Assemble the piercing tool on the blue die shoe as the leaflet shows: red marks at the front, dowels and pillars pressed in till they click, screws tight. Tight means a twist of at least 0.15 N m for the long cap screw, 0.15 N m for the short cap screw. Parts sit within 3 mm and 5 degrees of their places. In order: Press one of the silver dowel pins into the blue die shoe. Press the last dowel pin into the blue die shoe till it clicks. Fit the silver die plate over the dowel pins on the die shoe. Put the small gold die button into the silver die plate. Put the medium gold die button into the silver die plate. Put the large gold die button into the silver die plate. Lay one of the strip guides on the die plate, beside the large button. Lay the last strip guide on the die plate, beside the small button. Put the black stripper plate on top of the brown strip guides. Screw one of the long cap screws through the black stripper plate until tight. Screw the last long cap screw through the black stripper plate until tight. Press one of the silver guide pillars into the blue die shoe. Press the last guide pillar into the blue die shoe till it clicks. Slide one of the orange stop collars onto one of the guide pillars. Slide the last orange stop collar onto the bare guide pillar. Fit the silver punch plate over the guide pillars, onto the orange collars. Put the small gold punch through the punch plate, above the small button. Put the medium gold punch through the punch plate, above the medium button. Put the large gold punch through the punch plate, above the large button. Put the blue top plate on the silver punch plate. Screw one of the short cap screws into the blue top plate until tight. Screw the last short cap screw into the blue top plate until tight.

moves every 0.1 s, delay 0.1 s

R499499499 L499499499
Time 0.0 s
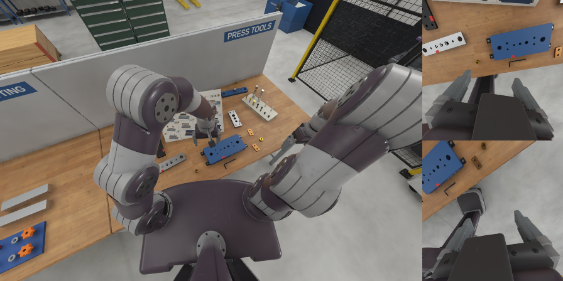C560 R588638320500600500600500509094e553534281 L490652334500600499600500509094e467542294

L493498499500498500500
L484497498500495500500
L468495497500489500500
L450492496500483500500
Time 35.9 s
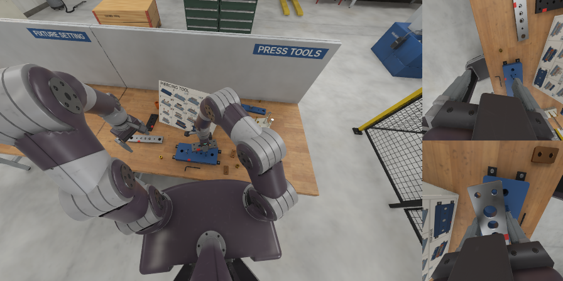C560 R483693348501600500514500401056e503575319 L413640328500600500550500587094e435534282

R476496476500516501500
R487495488500509501500
R494495496500504501500
R498495499
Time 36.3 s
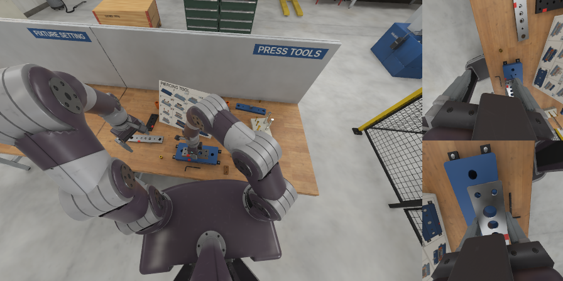C560 R472693338501600500488500401056e496574313 L413640329500600500550500587094e435534283

hold
hold
R502496507
R504497516501500500500
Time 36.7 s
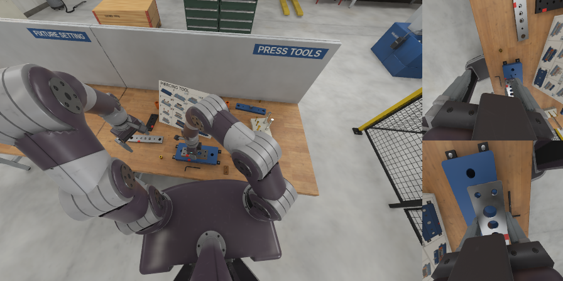C560 R471693337500600500487500401056e495574313 L413640328500600500550500587094e435534282

R505499519
R505502517
R503504510
R501506503
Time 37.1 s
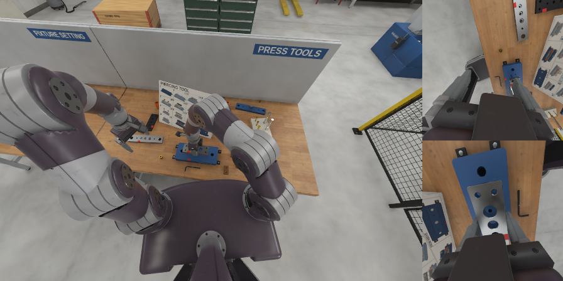C560 R473695345500600500487500401056e497577317 L413640329500600500550500587094e435534282

R501509498
R501511498
R501514499
R501515499
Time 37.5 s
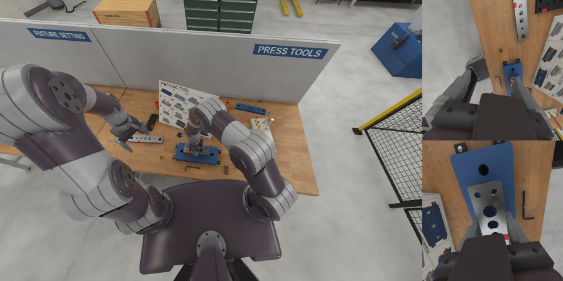C560 R473700346500600500487500401056e496582319 L413640328500600500550500587094e435534282

R501511499
R501506499
hold
hold
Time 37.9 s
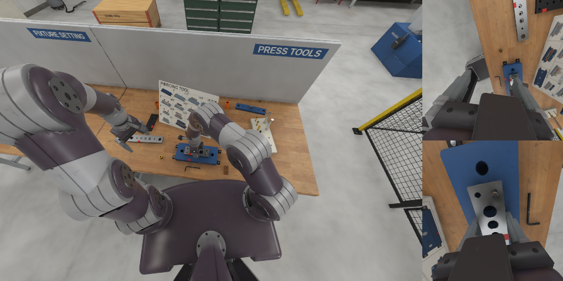C560 R473707346500600500487500401056e495588320 L413640328500600500550500587094e435534282

hold
hold
R501497499
R501499499501500499510
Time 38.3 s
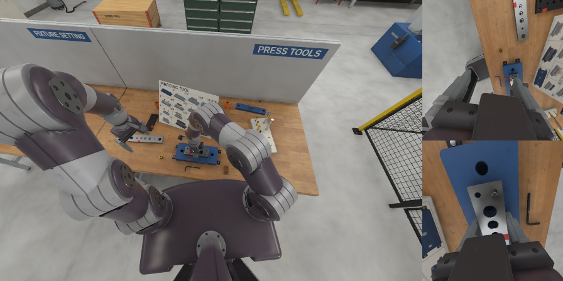C560 R473707346500600500487500401056e495588320 L413640329500600500550500587094e435534283

hold
hold
hold
R502498499
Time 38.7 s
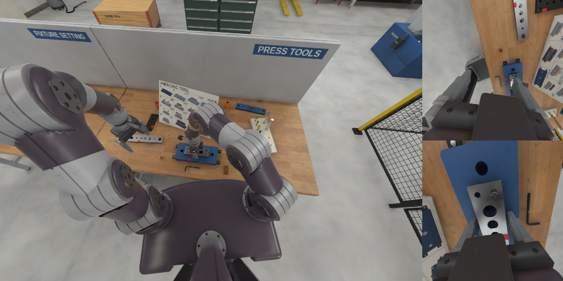C560 R473707346501600500487500401066e495588320 L413640329500600500550500587094e435534283

R502492499
R502484498
R505476494
R510471488
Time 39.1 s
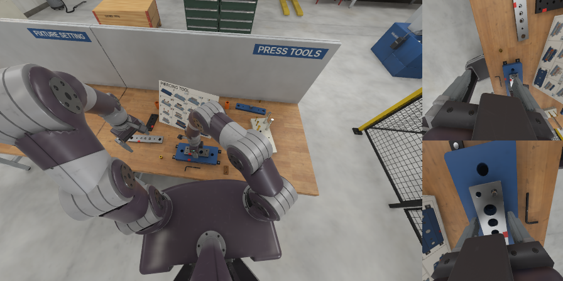C560 R473704346501600500487501401066e495585319 L413640329500600500550500587094e435534283

R518468478
R525468470
R532478462
R535492458
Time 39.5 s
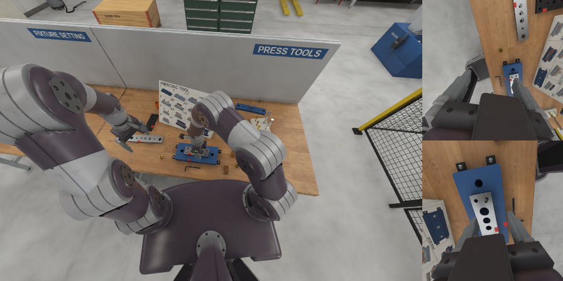C560 R481689336500600501487501401066e502567311 L413640329500600500550500587094e435534283

R533504460
R529511465
R523513473499500500500
R516511481
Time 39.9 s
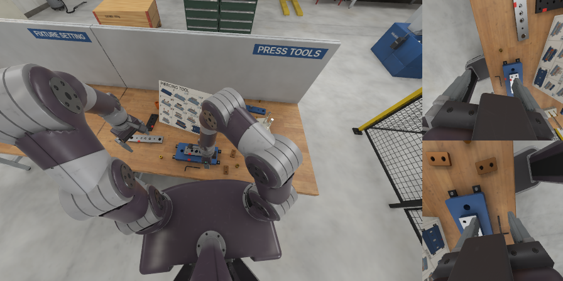C560 R493691322501600501487501401066e504565308 L413640329500600500550500587094e434534283

R509506490
R504502496
hold
hold
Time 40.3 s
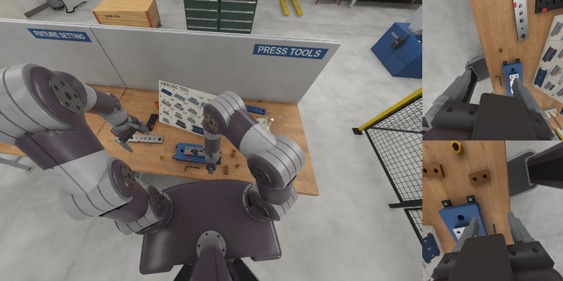C560 R497694317500600500487500401066e505568308 L413640329500600500550500587094e434534283

hold
B503500501
B512500501
B525499500
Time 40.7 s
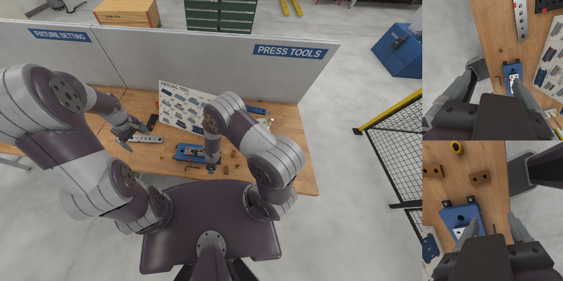C560 R497694318500600501487501401066e505568310 L413639329500600501550500587094e434534285

B537498499
B547497500
R501501504 B555497500
B559497500
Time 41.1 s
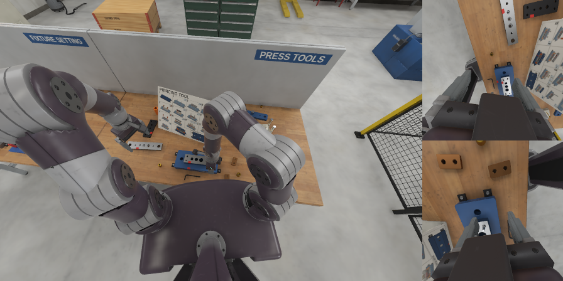C560 R497694318501600500487501401066e505568306 L413640329500600500550500587094e434534281

B560497500
B557497500
B553497500
B545498500
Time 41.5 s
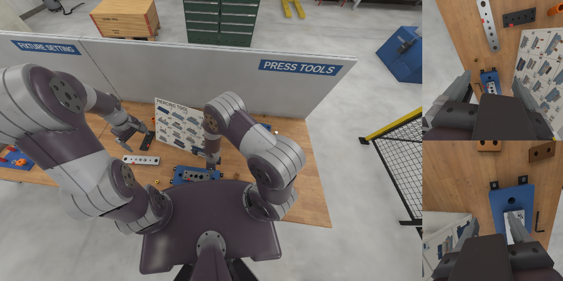C560 R497694317501600500487500401066e505568304 L413640329500600500550500587094e435534279

B535498500
B522499500
B509499500
hold
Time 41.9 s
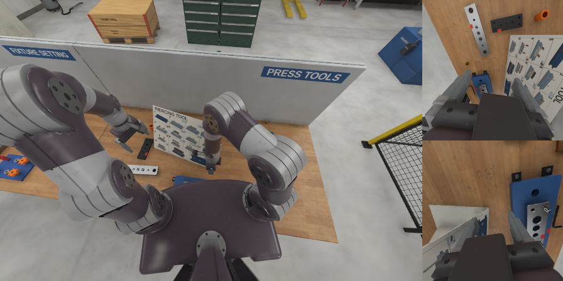C561 R497694316500600500487500401066e505567305 L413640327500600500550500587094e435534280

hold
hold
hold
hold
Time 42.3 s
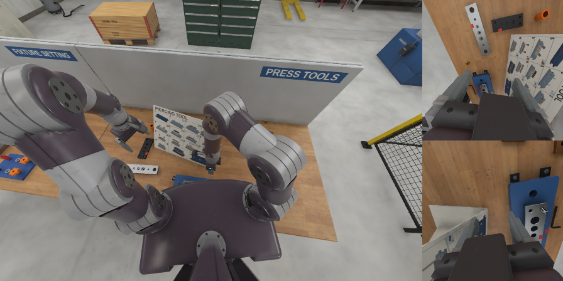C560 R497694318500600501487501401066e505567309 L413639329500600500550500587094e434534284

hold
hold
hold
R507492503499498498476
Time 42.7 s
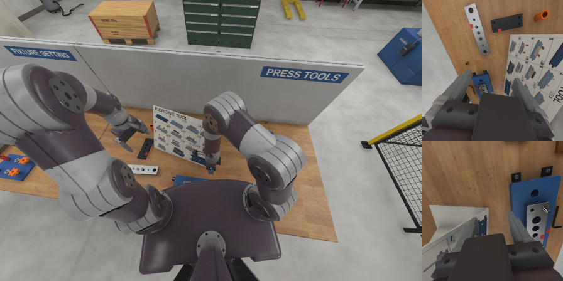C560 R497694317500600500487500401066e505567308 L413640329500600500550500587094e434534283

R515484510498494497500
R525472519498490496500
R534462526499487496500
R539457529500484496500
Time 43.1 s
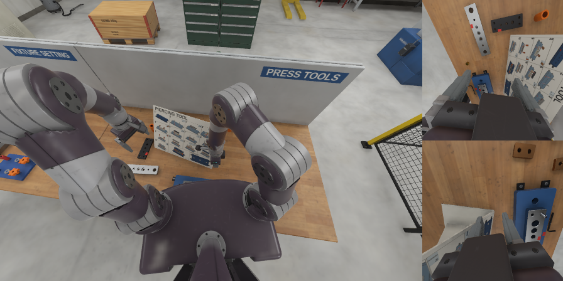C560 R504685323504600498498498400042e510562309 L413640329500600500550500587094e435534283

R542456530500483495500
R544461534501482495500
R547471539501481495500
R549487543503480494500
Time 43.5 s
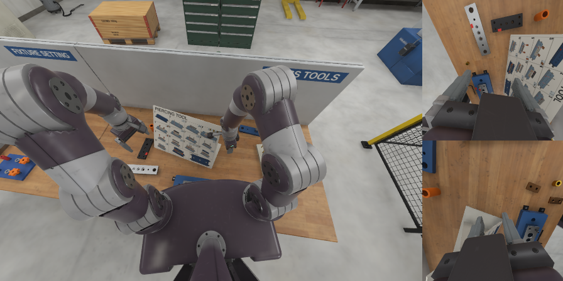C560 R522669337509600501523499403042e525550307 L413640329500600500550500587094e434534283

R550502545505479494500
R550514546505478495500
R549521545505478495500
R547523544506479495500
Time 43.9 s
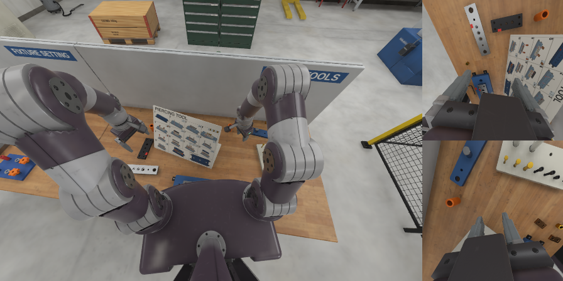C560 R545673359514599511555501417042e539555317 L413640329500600500550500587094e434534283

R546522544506479495500
R546522544506479496500
R547523545506479496500
R547523545507480495500
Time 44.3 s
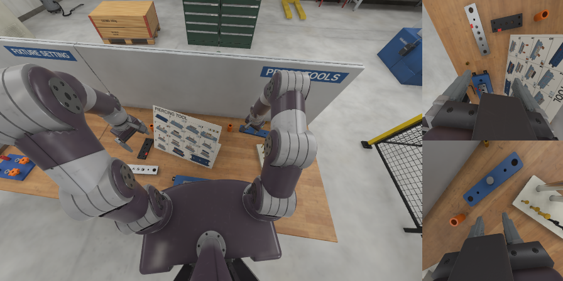C560 R562682375513597520575503434042e548564326 L413640329500600500550500587094e434534283

R547522545507479495500
R547522545506479496500
R548522545506480496500
R546522542506480496500
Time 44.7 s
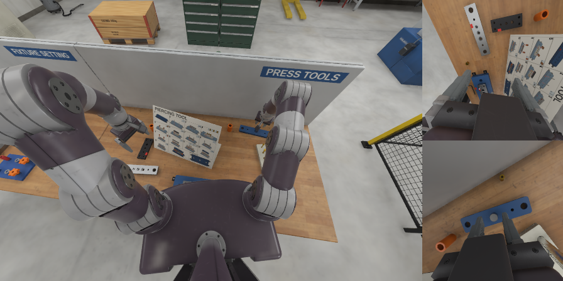C560 R583693396510594532593503463042e564584336 L413640329500600500550500587094e434534282

R541520538506482496500
R531515531505485497500
R522510522504489497500
R512505512503494498500
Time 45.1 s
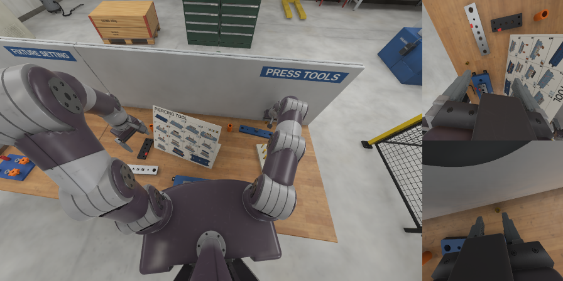C560 R596700409505592538599501484042e571600337 L413640328500600500550500587094e434534282

R504501505
hold
R500499499
hold
